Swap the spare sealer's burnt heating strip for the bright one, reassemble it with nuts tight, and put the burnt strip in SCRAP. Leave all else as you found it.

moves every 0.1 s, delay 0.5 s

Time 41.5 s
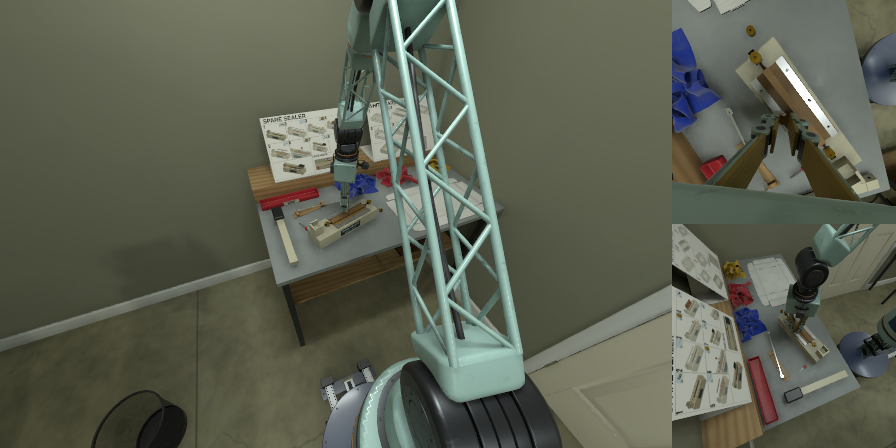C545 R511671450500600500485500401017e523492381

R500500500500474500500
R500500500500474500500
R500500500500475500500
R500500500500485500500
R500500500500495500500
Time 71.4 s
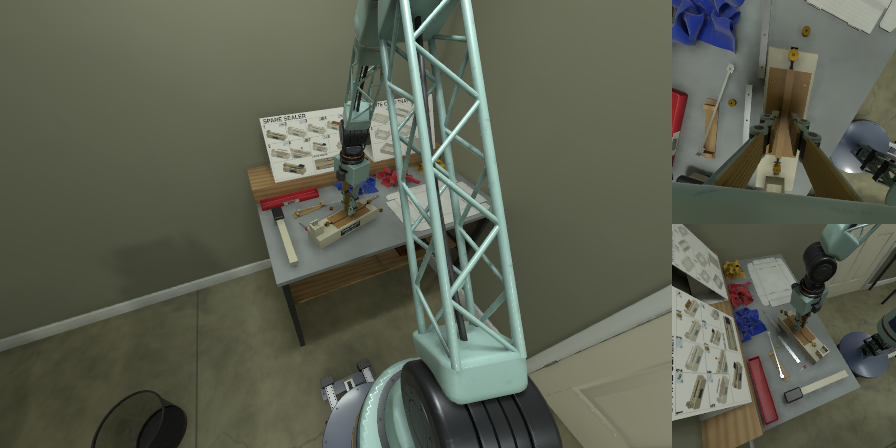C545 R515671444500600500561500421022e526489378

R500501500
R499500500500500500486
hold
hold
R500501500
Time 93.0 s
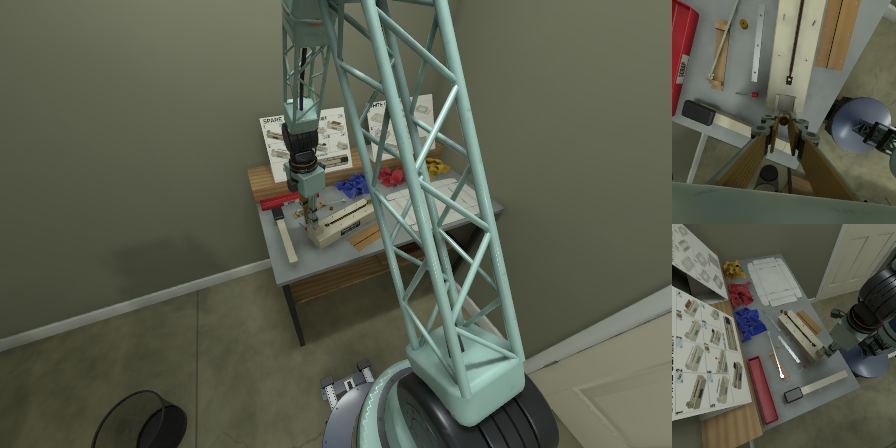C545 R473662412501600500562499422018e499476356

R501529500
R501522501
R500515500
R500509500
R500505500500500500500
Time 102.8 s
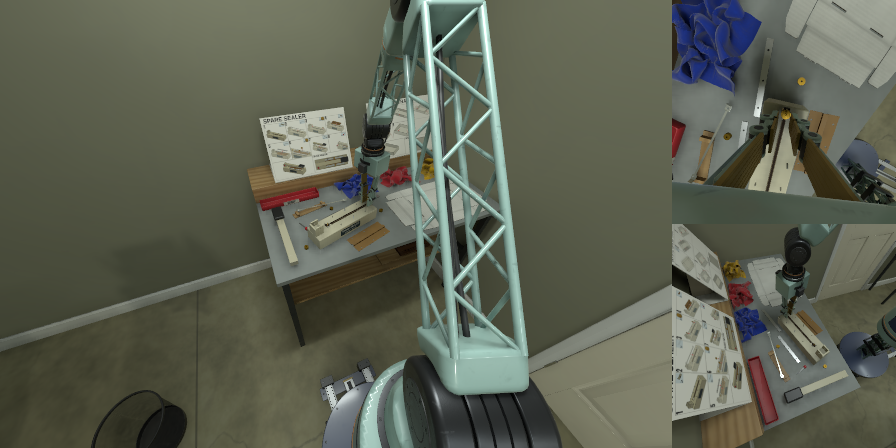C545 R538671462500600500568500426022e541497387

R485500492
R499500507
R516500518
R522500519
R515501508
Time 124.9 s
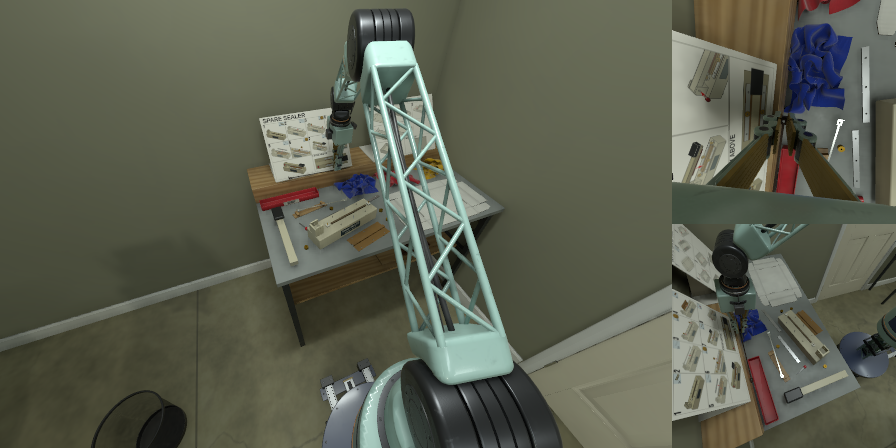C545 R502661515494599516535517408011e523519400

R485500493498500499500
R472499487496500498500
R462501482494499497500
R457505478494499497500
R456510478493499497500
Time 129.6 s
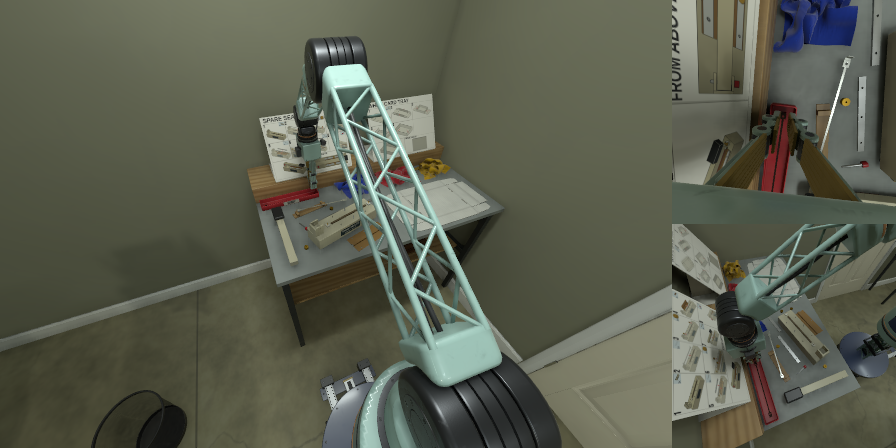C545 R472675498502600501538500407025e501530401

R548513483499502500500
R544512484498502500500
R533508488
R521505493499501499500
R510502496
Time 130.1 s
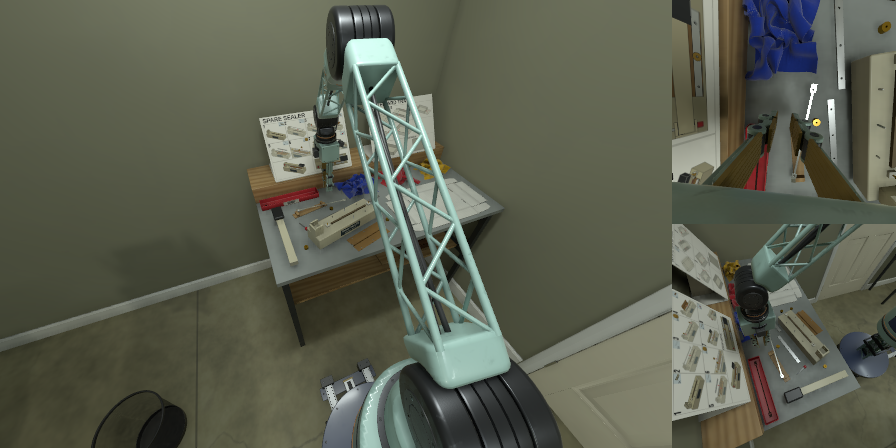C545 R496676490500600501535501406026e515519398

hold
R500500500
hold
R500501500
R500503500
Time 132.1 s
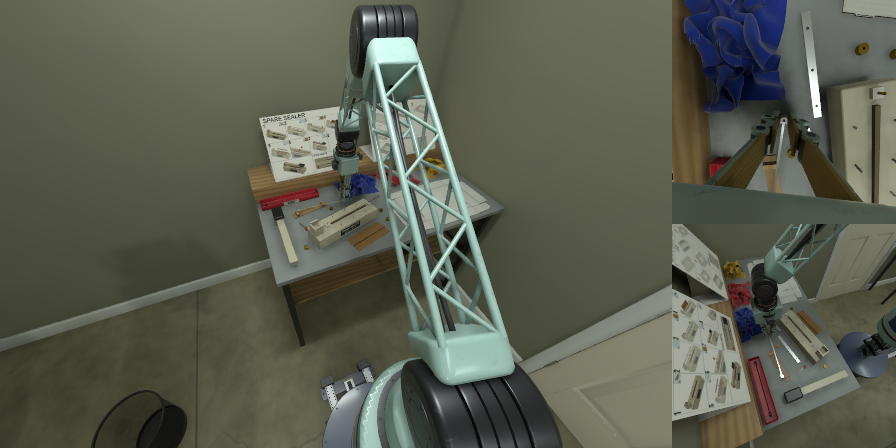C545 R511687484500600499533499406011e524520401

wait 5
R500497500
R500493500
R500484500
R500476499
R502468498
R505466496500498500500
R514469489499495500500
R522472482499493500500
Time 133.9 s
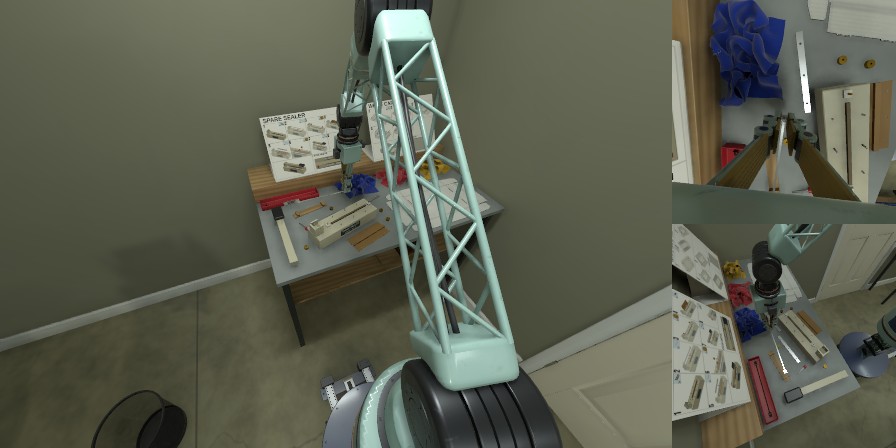C545 R516668481500600501538501407011e528504391

R524516481498493499500
R515519488498495499500
R508515493499497499500
R503507498
hold
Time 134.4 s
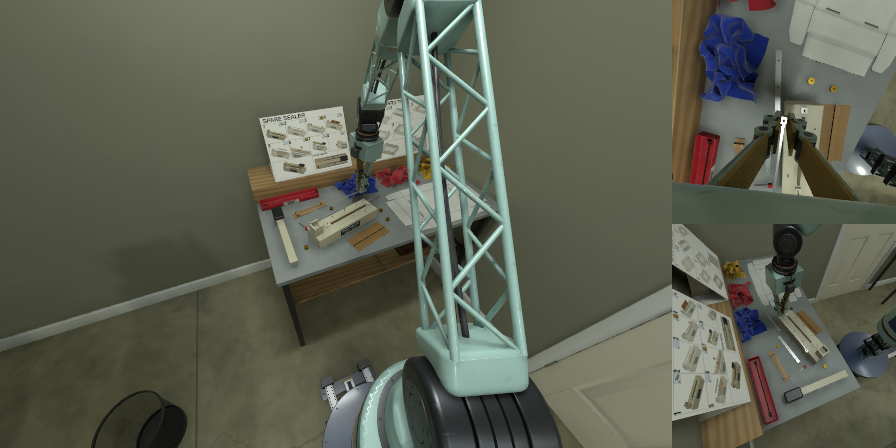C545 R533661467499600501555502417011e539493383

R500500500
hold
hold
hold
hold
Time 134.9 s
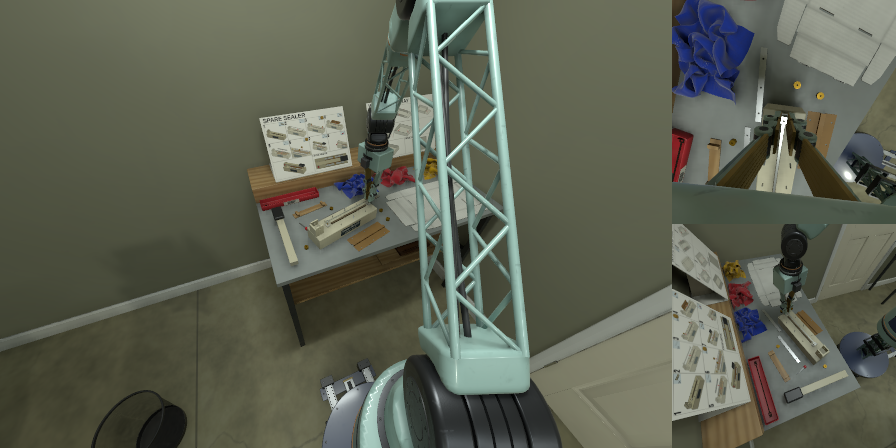C545 R539668462500600500561500421011e542495385

R500502500
R500503499
R500505500
R500505500
R500506500
R500505500
R500505500
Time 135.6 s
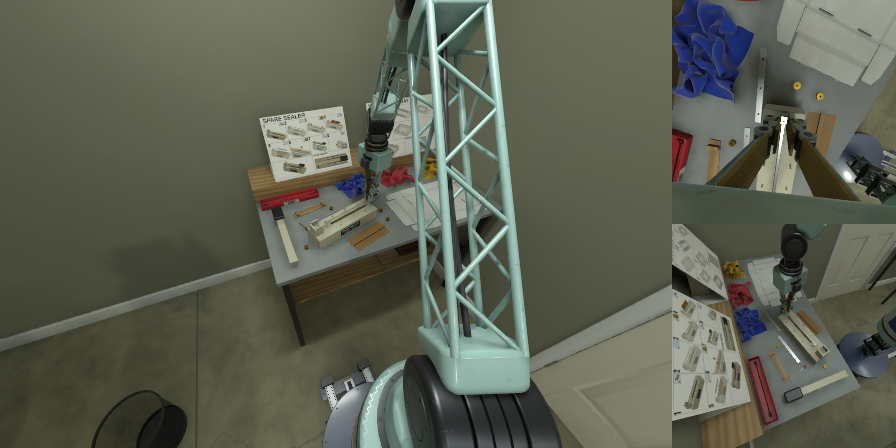C545 R539669462500600500561500421011e542495385

R500504500
hold
hold
hold
R500500500500500500511
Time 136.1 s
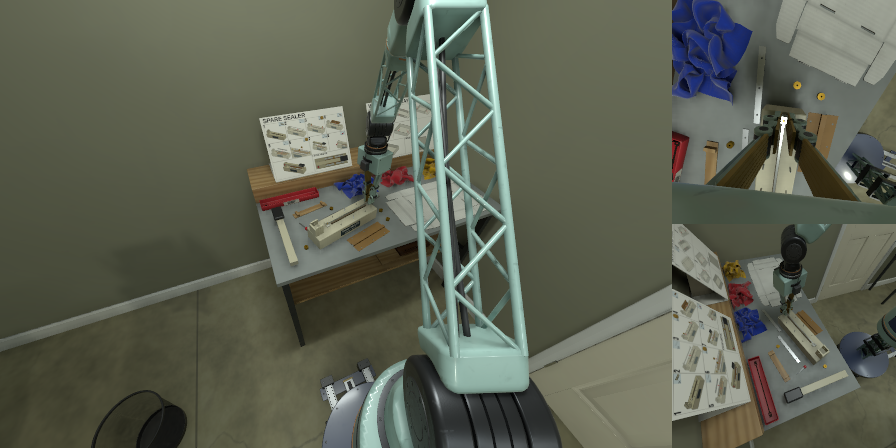C545 R539671462500600499561500421011e542497387

hold
hold
hold
hold
hold
hold
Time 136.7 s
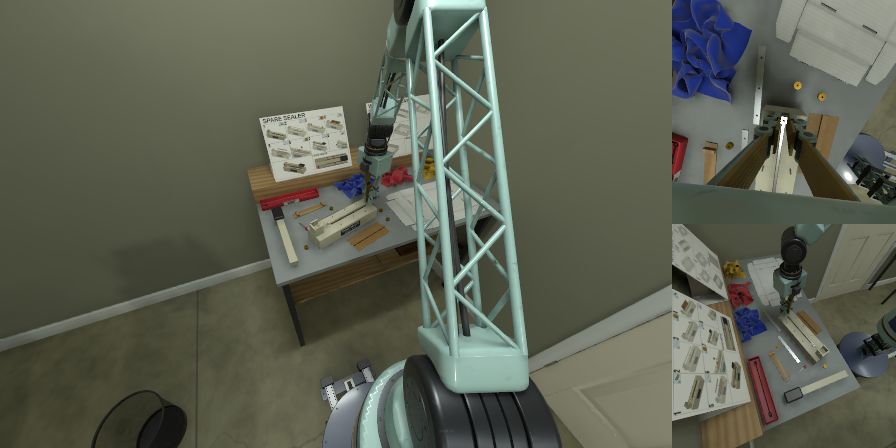C545 R539672462500600500561500421014e542497387

hold
R500496500
R501491499500500500508
R508486497
R517484493
R530488487
R540495482500500500500
R540508483
R533521485
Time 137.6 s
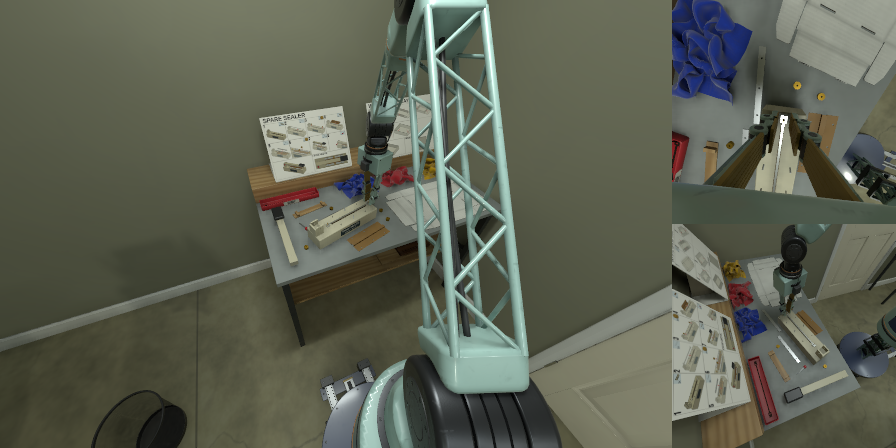C545 R540670462500600500561500421024e542495385

R522535491
R513542494
R506535498
R503523499
R501510499
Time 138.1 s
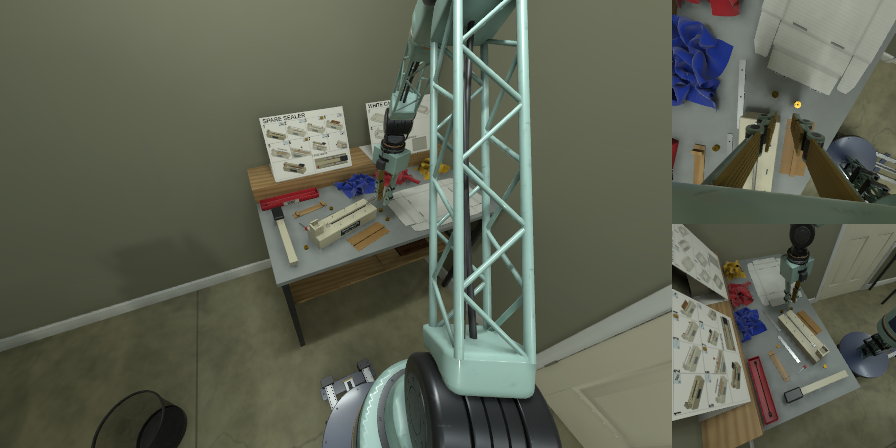C545 R557668455499600501561501421030e554491382

hold
hold
hold
R499502500
R499505500
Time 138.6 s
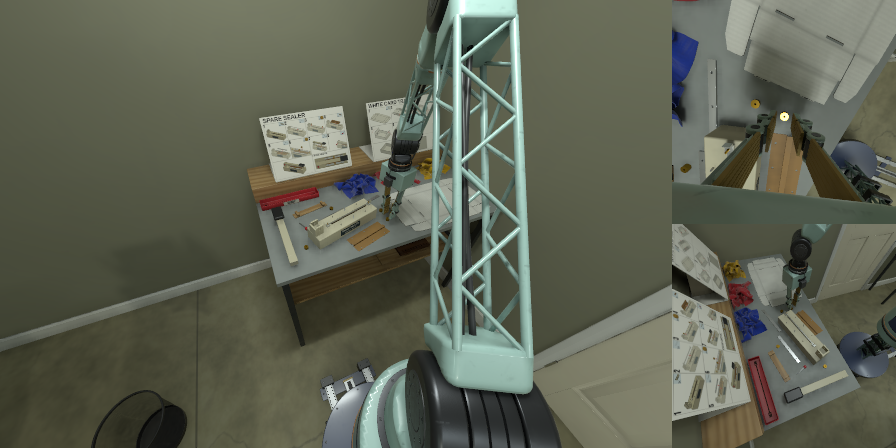C545 R562685452500600499561500421030e557501389

R500509500
R500511500
R500509500
R500506500
R500503500
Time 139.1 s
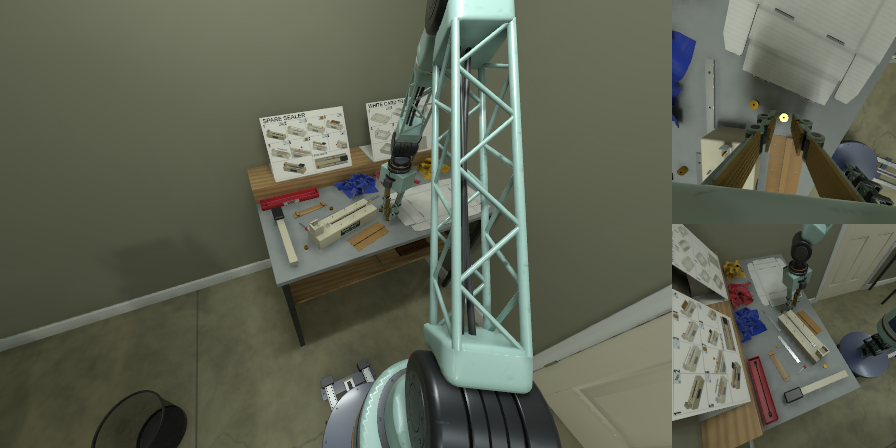C545 R562685452500600500561500421030e557501390

hold
hold
R500499500500500500480
hold
hold
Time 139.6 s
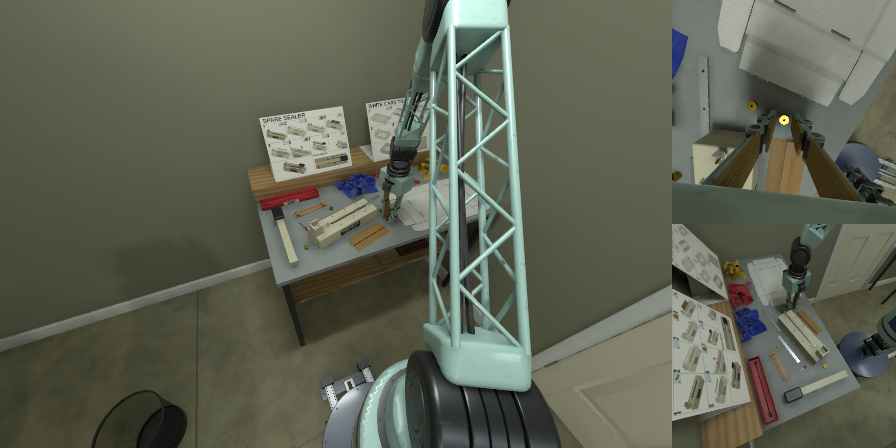C545 R562690452500600500561500421030e557504392

hold
hold
hold
R500497500
R500493500
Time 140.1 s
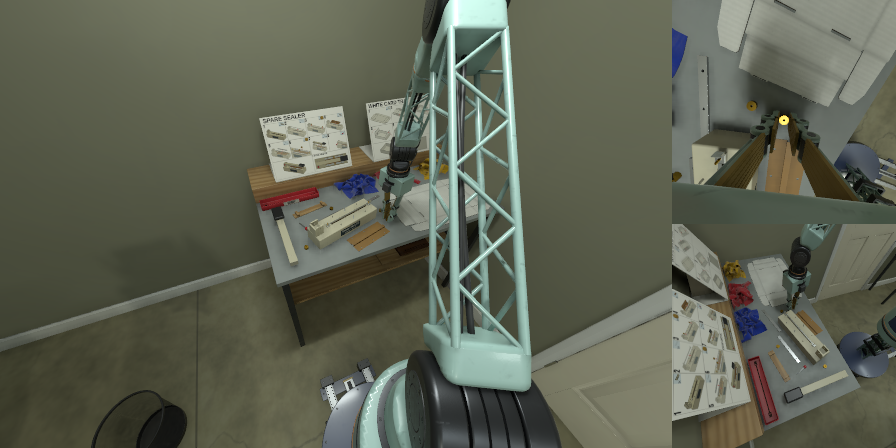C545 R562690452500600500561500421018e557504392

R500485500
R500477500
R499468500
R497462501
R491462504499501500500
R483466507499502500500
R472476512499503500500
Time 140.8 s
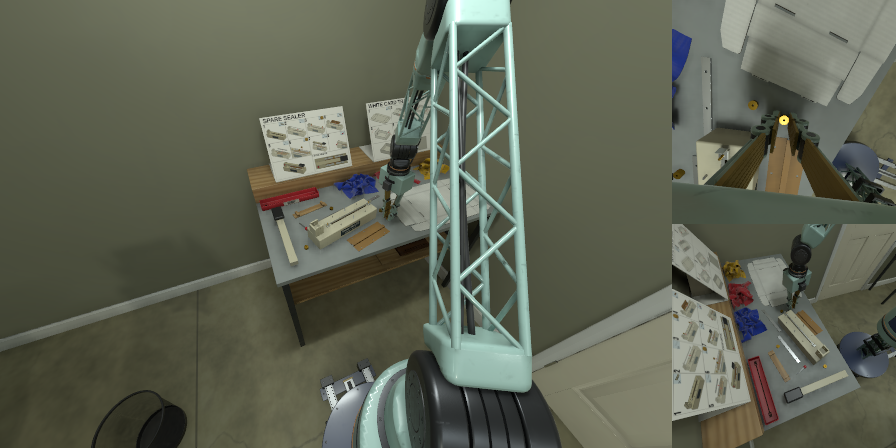C545 R562685452500600500561500421018e557500388

R463487515499504500500
R460499516499504500500
R464505515500503500500
R474508511501502501500
R484507507
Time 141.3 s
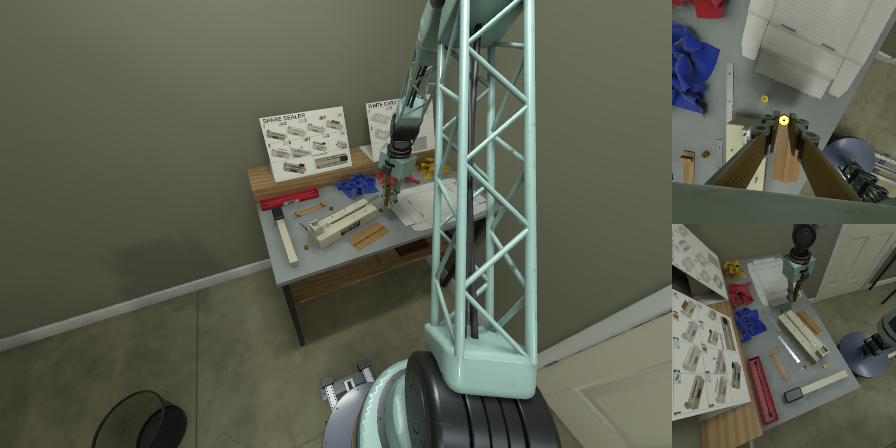C545 R557666454500600501559500419018e551489380

R493504503501501502500
hold
hold
hold
hold
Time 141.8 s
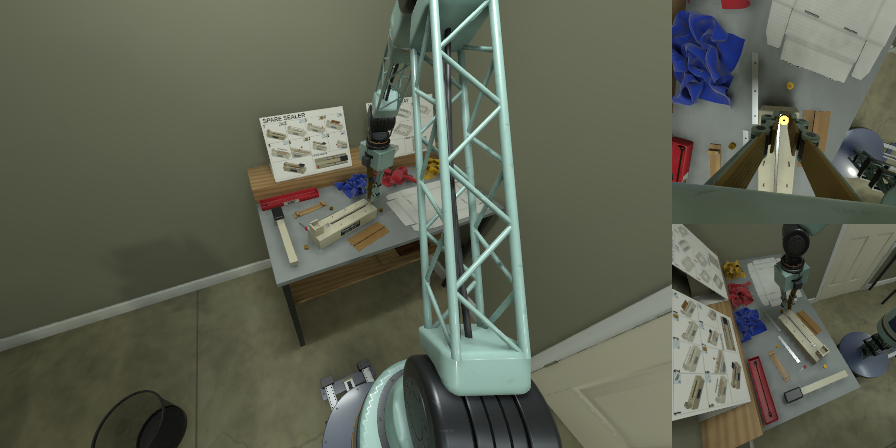C545 R540666461502600499554498416018e541494384

R500501500
R500502500
R500503501
R500504500
R500505500
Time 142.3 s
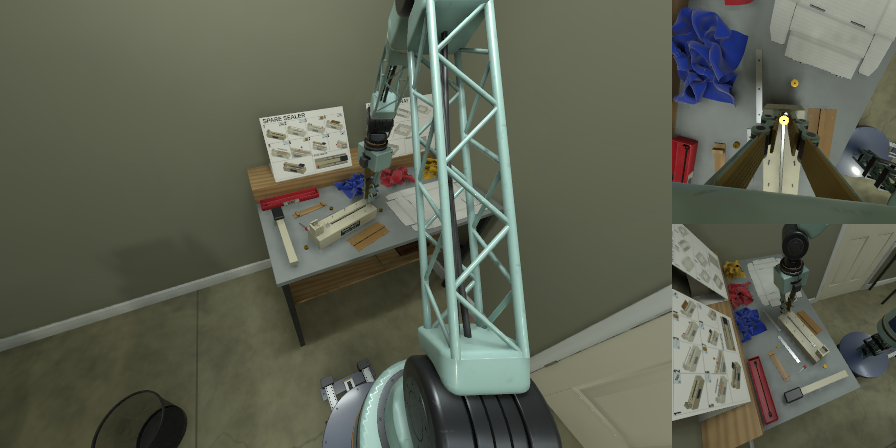C545 R538667462500600500554500416018e541494384

R500505500
R500504500
R500504500
hold
hold
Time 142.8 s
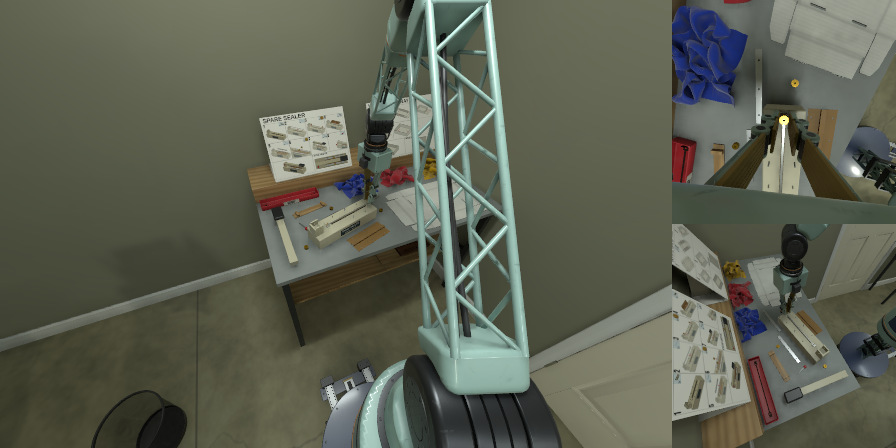C545 R539669462500600500554500416018e541495385

R500500500
hold
hold
hold
hold
hold
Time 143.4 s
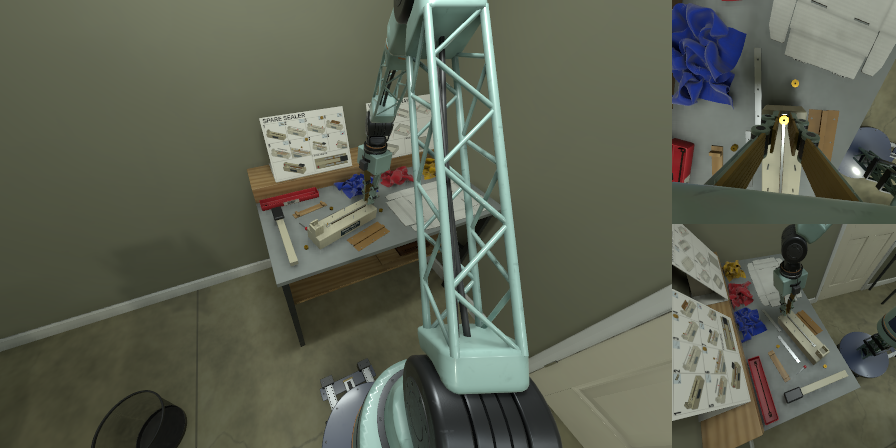C545 R539671462500600500554500416018e541496386

R500500500500500500510
R500500500500500500504
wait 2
R498501498
R493502493501499500500
R496503493
R512502504
R521501513
R514501513
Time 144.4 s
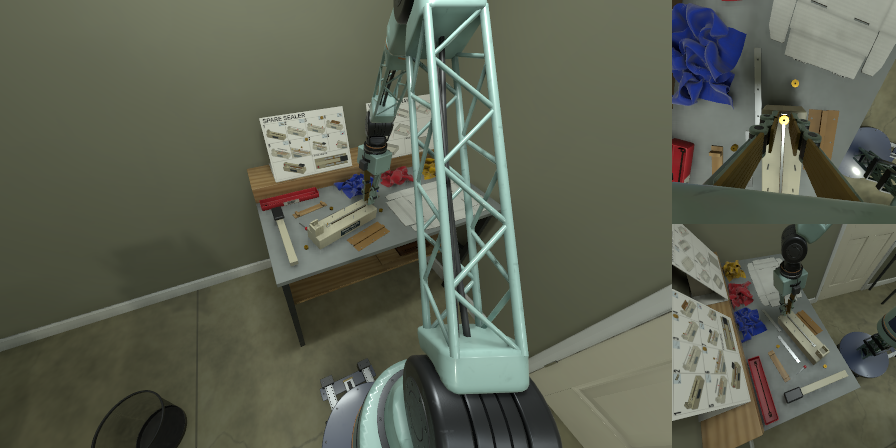C545 R539671462500600500554500416022e541496386

R497500504
R482500493
R477500485
R486500487
R503500496
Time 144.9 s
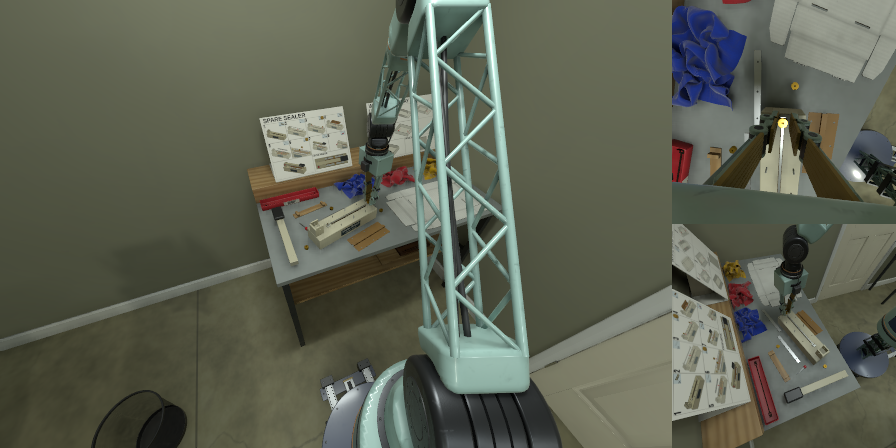C545 R542671463499600501555501416022e543497387

R520500508
R524501515
R514501513
R497500504
R481500492
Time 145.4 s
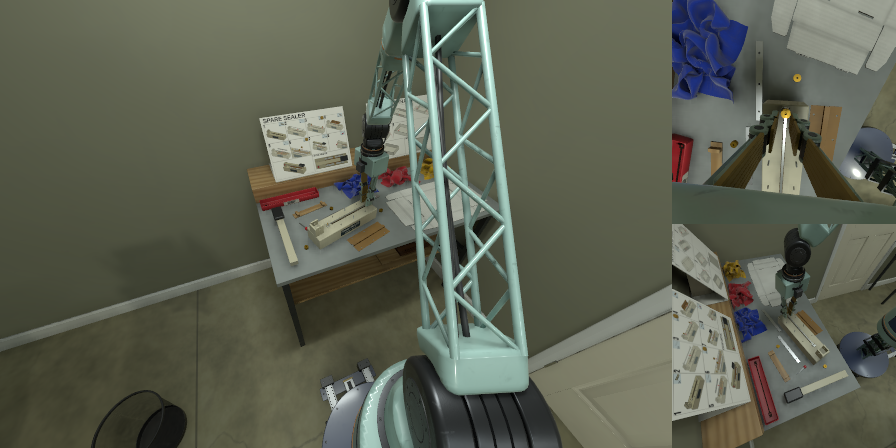C545 R536671460501600501555500416022e540495385

R476500485
R486500487
R502499495
R519500508
R524500515
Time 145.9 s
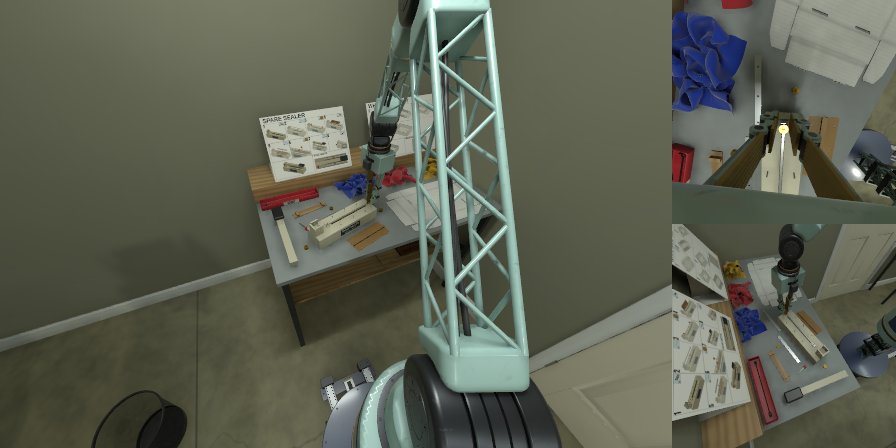C545 R540672464499600500554500416023e542497387

R515500513
R497500504
R480500493
R476501485
R485500487
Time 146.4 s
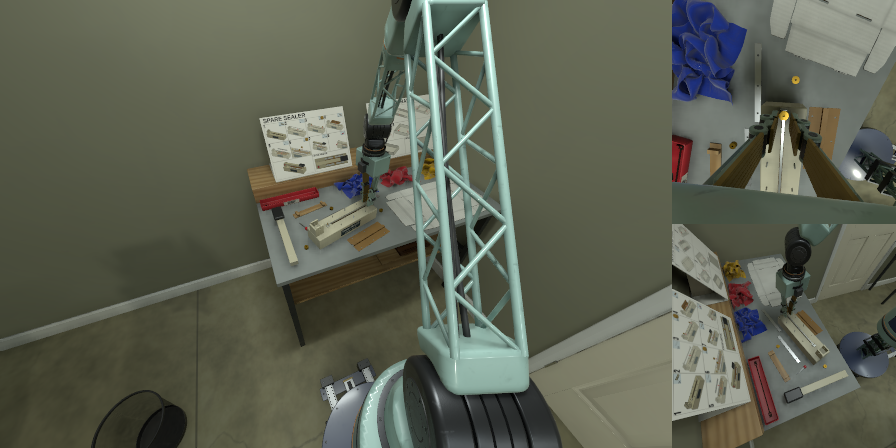C545 R540671462500600501555501416022e543496386

R503500495
R520500508
R524500515
R514501513
R497500504
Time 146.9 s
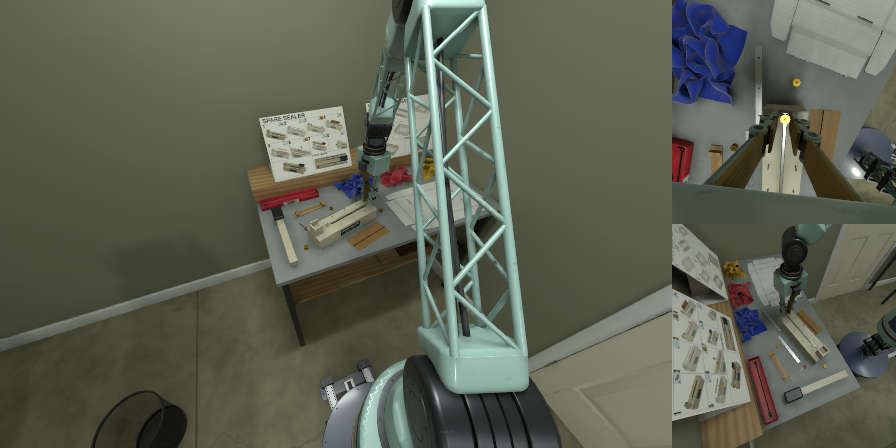C545 R536672460500600501554500416022e539495385

R480500492
R476500485
R486500487
R503500495
R519500508
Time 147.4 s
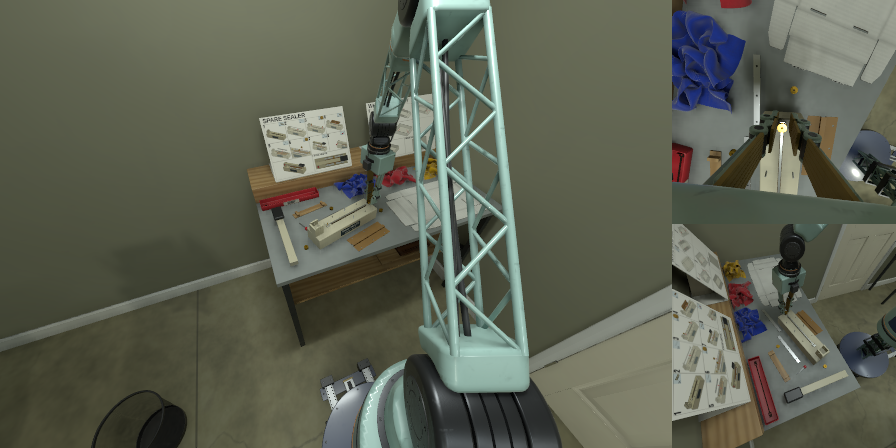C545 R542672464499600500554500416022e543497387

R523500515
R514500513
R497500504
R481500492
R476501485
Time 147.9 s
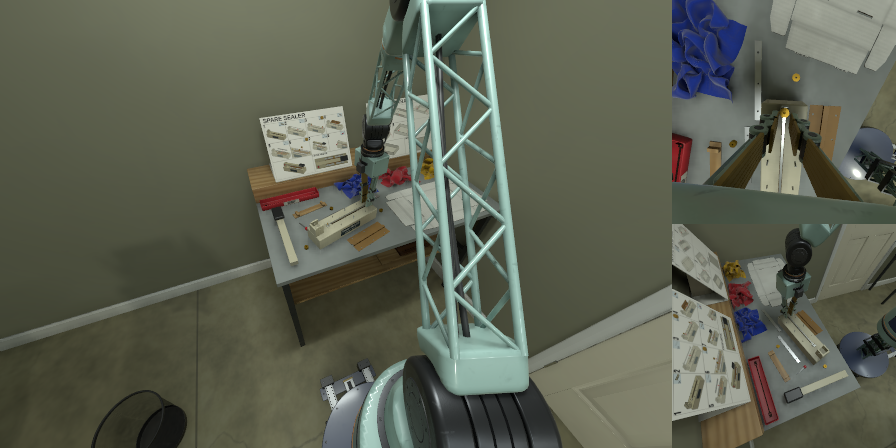C545 R537671460500600501555501416023e541495386

R485500487
R502500496
R520500508
R522500513
R506500505
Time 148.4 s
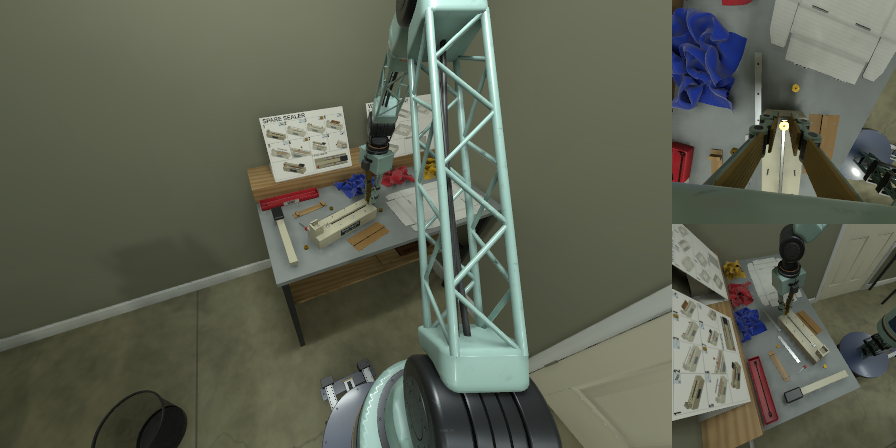C545 R538672462500600500554500416022e540496386

R491500497
R491500497
hold
hold
hold
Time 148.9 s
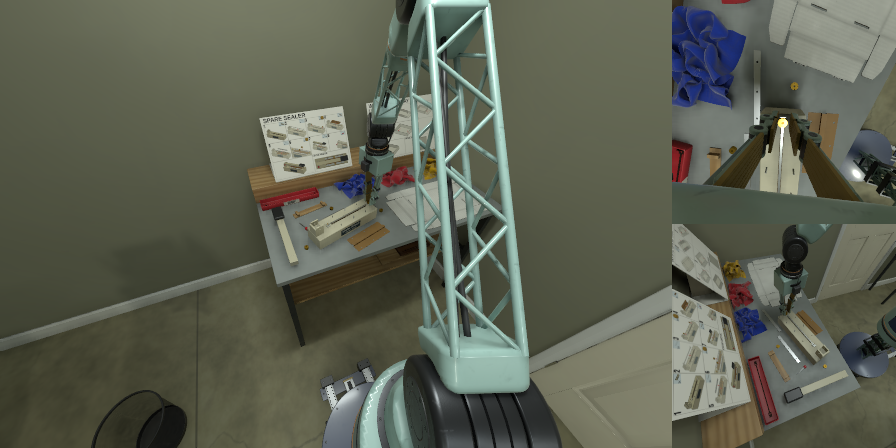C545 R541672463500600500554500416022e543497386

R506500505
R508500508
R495500500
R480500489
R483500486
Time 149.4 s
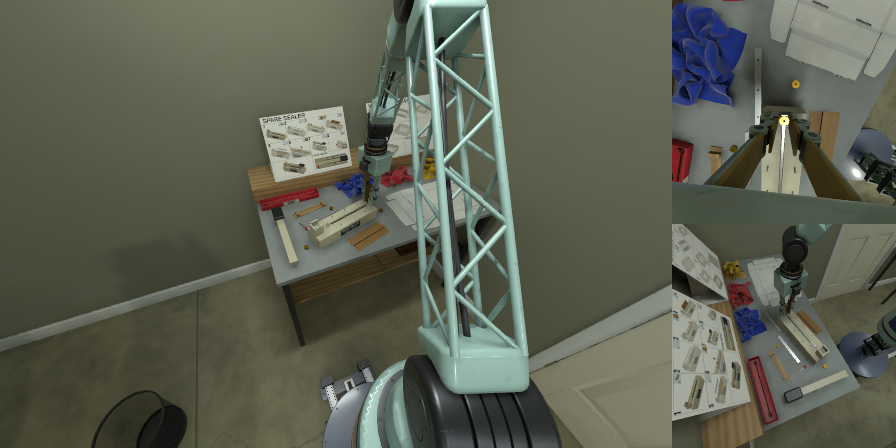C545 R539672462500600501554500416022e541496386

R497500492
R515500504
R524500514
R518501514
R503501508
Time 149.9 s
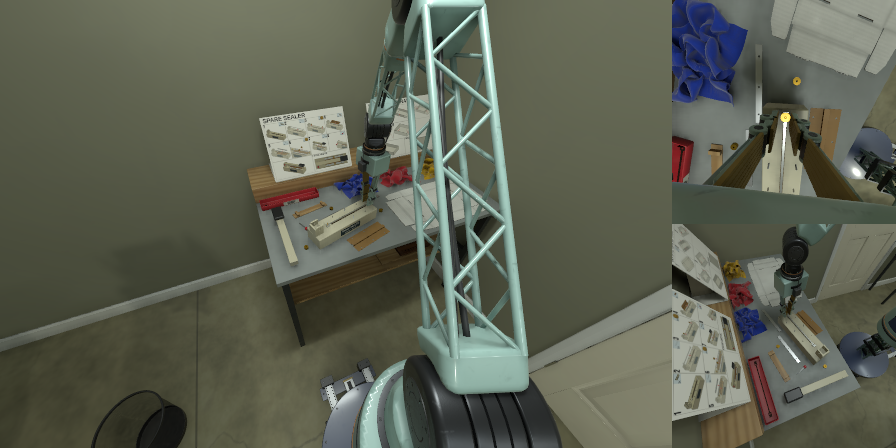C545 R536672460500600501554500416022e539495385

R485500496
R476500486
R481500486
R496500492
R515500504
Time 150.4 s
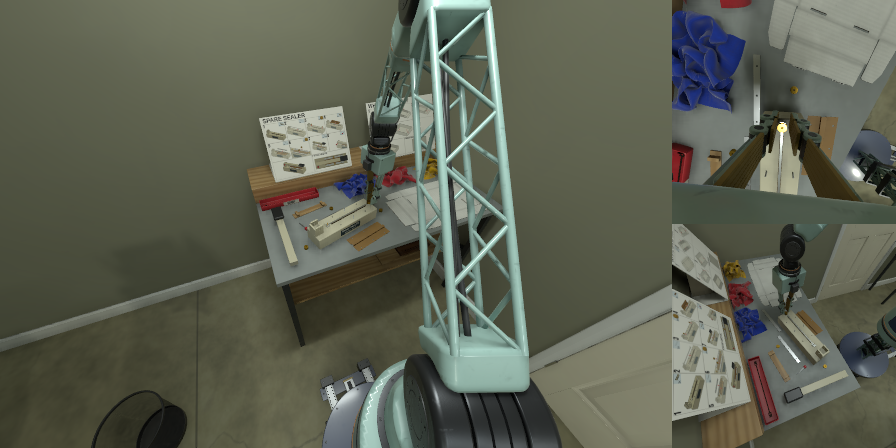C545 R542672464499600500554500416022e544497387

R525500513
R519501514
R503501508
R485500496
R476500486
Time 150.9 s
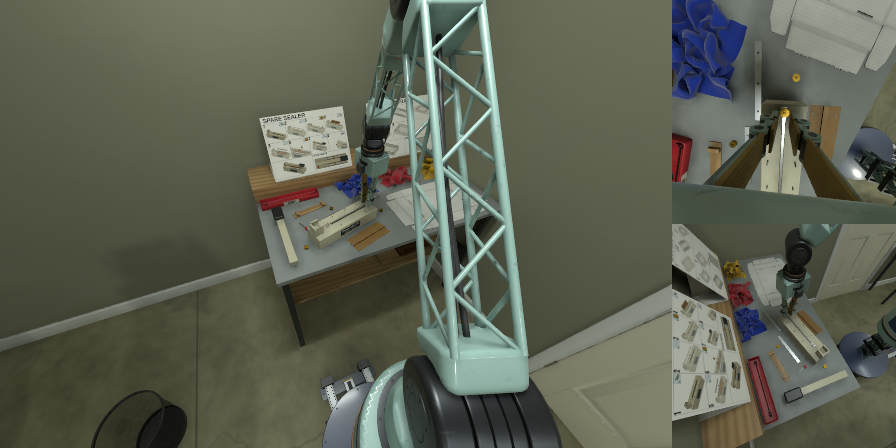C545 R538671461500600501555501416022e541495385

R482500486
R497500492
R515500504
R524500514
R519501515
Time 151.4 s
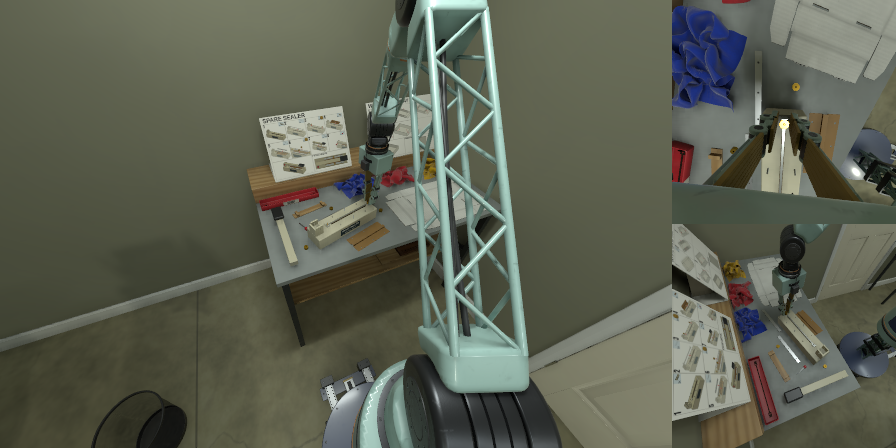C545 R537672461500600500554500416022e540496386

R504501508
R485499496
R476500486
R481500486
R496500491
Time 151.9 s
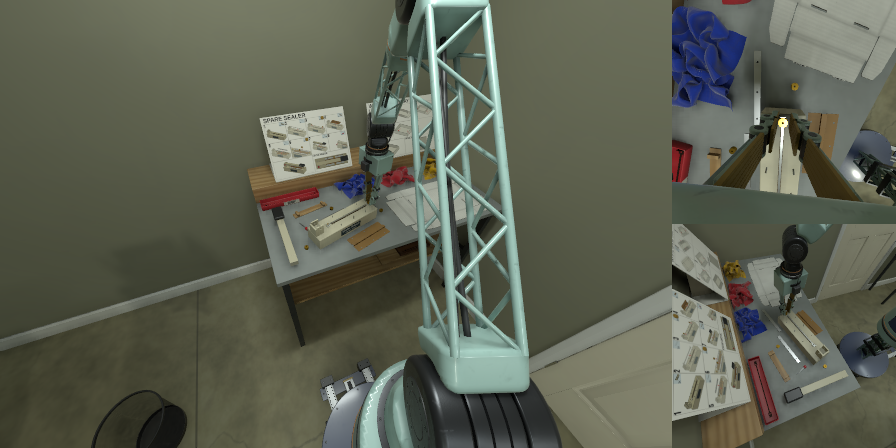C545 R542672464500600500555500416022e543497387

R508500501
R511500508
R509501508
hold
R500500500
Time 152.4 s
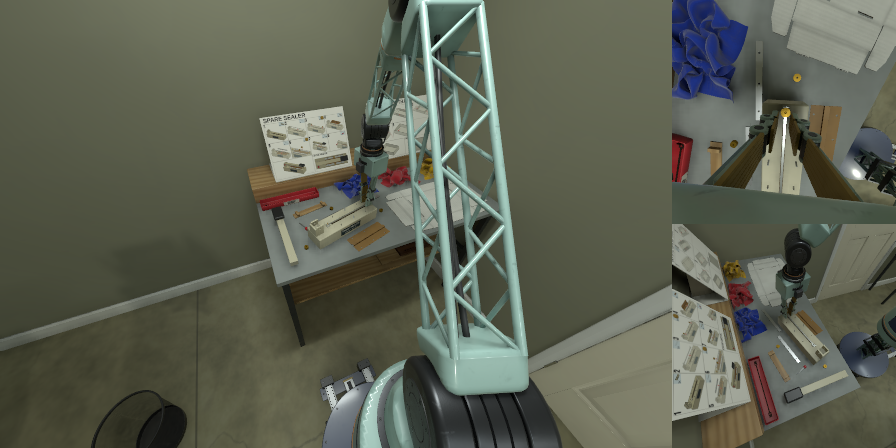C545 R536671459501600501554500416022e539495385

hold
R499500499
R496500497500496500500
R494500496500492500500
R495500497500494500500
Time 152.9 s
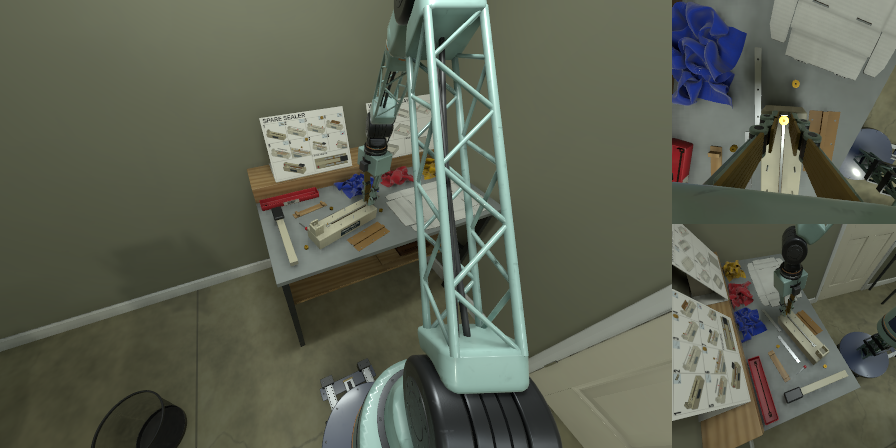C545 R539672462500600500554500416022e541496386

hold
hold
R501500500500500500478
hold
hold
